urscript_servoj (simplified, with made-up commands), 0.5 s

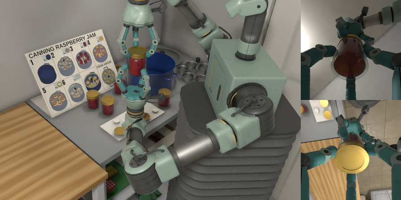R joints 138 1 -94 69 -91 131 111, 391 52 485, 0 0 -100, -6 100 0, 52, tips 0 -34 146, 32 16 146, -27 17 146. L joints 71 21 -100 111 24 123 -17, 389 51 423, 0 0 100, -48 -88 0, 52, tips 0 33 146, 30 -18 146, -29 -17 146. Torso joints 380. Base. Camera 441 919 926, -9 -81 -58, -100 8 6
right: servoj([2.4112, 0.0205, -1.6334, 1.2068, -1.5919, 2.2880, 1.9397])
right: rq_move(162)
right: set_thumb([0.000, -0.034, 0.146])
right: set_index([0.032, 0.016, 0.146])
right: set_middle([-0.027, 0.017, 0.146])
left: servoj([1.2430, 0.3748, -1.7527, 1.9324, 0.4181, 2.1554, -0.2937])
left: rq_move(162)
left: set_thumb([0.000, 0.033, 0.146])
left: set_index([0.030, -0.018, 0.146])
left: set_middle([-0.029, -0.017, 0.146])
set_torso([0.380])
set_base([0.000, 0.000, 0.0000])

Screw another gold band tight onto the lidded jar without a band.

right: servoj([2.4146, 0.0183, -1.6371, 1.2019, -1.5933, 2.2938, 1.9472])
right: rq_move(189)
right: set_thumb([0.001, -0.014, 0.139])
right: set_index([0.006, 0.006, 0.136])
right: set_middle([-0.009, -0.001, 0.136])
left: servoj([1.2066, 0.3779, -1.7477, 1.9107, 0.3831, 2.1612, -0.2936])
left: rq_move(142)
left: set_thumb([0.000, 0.040, 0.146])
left: set_index([0.036, -0.021, 0.146])
left: set_middle([-0.035, -0.020, 0.146])
set_base([0.000, 0.000, 0.0003])
